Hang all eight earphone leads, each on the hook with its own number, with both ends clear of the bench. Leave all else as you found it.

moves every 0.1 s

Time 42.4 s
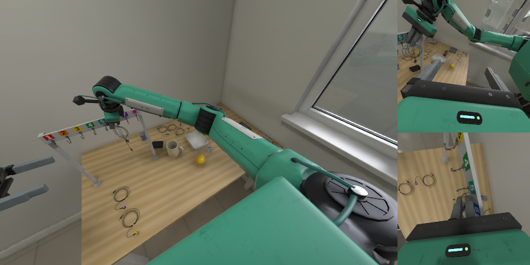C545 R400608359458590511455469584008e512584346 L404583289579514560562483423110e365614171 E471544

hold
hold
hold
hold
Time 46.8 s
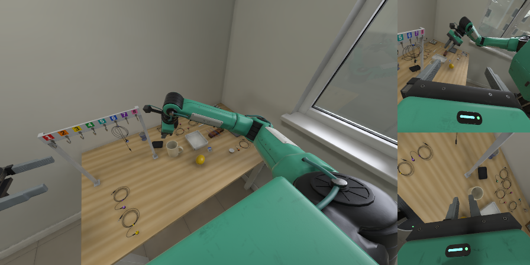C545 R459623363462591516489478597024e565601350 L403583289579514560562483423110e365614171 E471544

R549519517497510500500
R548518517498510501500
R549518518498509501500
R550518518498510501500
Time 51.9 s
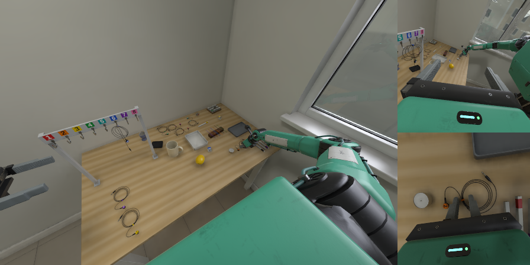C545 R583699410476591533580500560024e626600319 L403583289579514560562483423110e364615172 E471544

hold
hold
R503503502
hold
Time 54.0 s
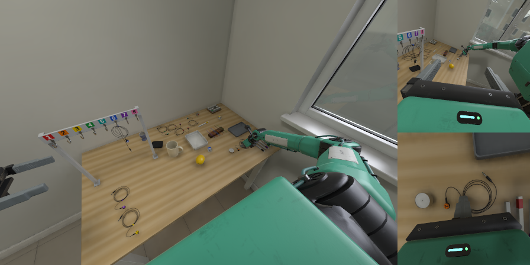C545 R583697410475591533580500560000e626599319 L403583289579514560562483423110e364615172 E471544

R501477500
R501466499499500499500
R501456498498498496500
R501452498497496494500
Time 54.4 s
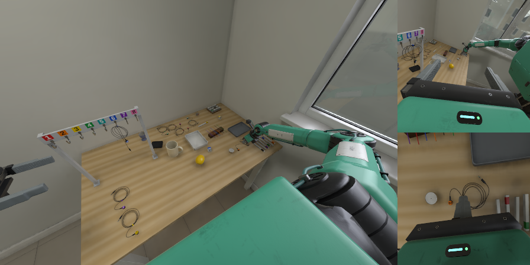C545 R583684410478592532579498561000e630590318 L403582289579514560562483423110e364614171 E471544

R501449498496495492500
R502446498495494491500
R502445498495494491500
R500445498495494491500
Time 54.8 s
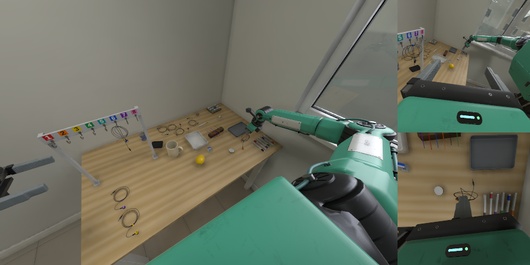C545 R583662409487596524573493568000e633580318 L403582289579514560562483423110e364614171 E471544

R496447498495494492500
R491451498495495493500
R484453499495497495500
R478456499496498496500
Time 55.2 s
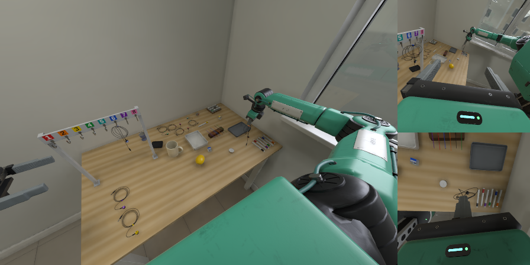C545 R579640409496599517567490573000e631578321 L403582289579514560562483423110e364615172 E471544

R470460499498499497500
R465463499499501499500
R459466499499502500500
R456467499499503501500
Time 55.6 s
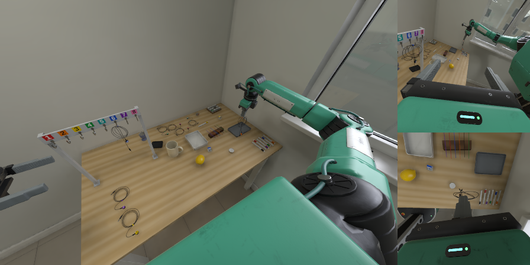C545 R564624409498599514567491573000e623582329 L403582289579514560562483423110e364614171 E471544

R456469497500503502500
R459471493501503502500
R465474485502502504500
R472477477503500507500
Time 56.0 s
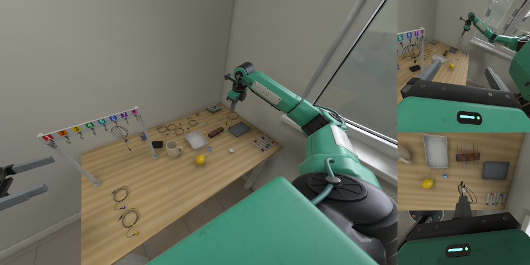C545 R547612405495599515571493571000e615584336 L403583289579514560562483423110e365614171 E471544

R479480467505499510500
R486484461507498512500
R492487459507498512500
R496490462506498511500
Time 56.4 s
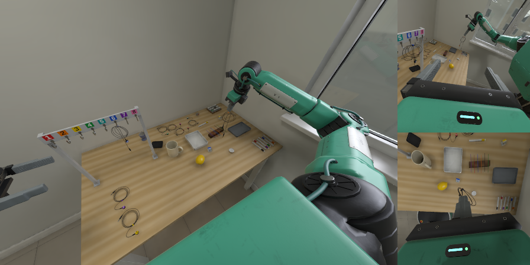C545 R540604390479595524570497571000e625580328 L403582289579514560562483423110e364614171 E471544

R498494472504498509500
R498496482503499506500
R499498491
R500499497500499501500
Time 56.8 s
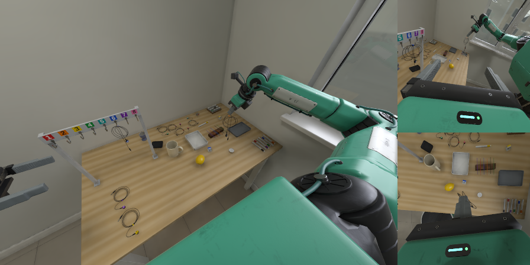C545 R539602382471591529569499572000e633572320 L403582289579514560562483423110e364615172 E471544

hold
hold
hold
hold
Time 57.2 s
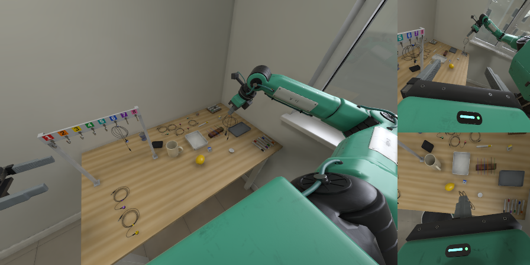C545 R539602382470591528568500573000e633572320 L403582289579514560562483423110e364615172 E471544

R501499498
hold
hold
hold
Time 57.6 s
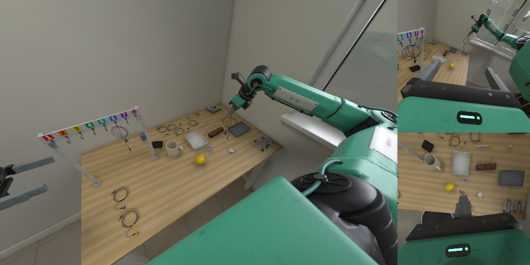C545 R539602382470591528568500573000e633572320 L403582289579514560562483423110e364615172 E471544

hold
hold
hold
hold
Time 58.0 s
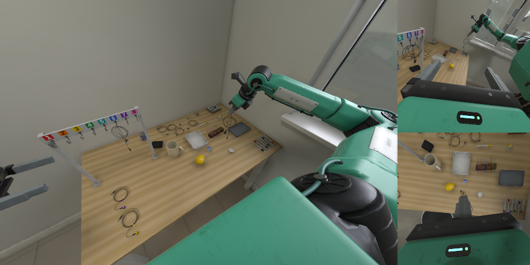C545 R539602382470591528568500573000e633572320 L403582289579514560562483423110e364615172 E471544

hold
hold
hold
hold
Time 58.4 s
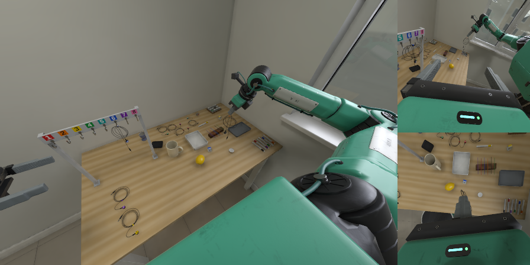C545 R539602382470591528568500573000e633572320 L403582289579514560562483423110e364615172 E471544

hold
hold
hold
hold
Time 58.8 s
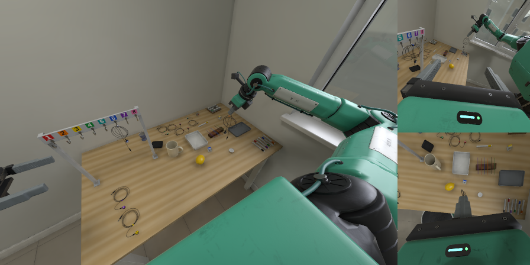C545 R539602382470591528568500573000e633572320 L403582289579514560562483423110e364615172 E471544

hold
hold
B500499502
B499495507
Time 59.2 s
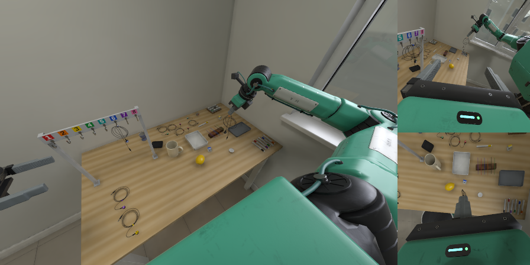C545 R539602382470591528568500573000e633572320 L403582289579514560562483423110e364615172 E471544

B497490516
R502500499 B496484526
B495479535
B493474543
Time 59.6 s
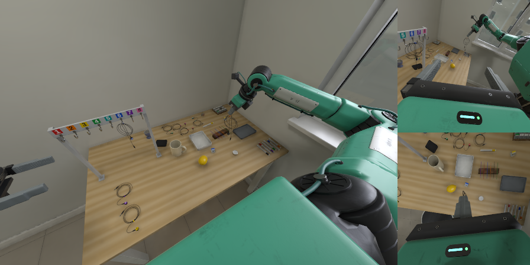C545 R539602382470591528568500573000e634572320 L403582289579514560562483423110e365615172 E471544

B492469551
B492464557
B491461563
B491457570
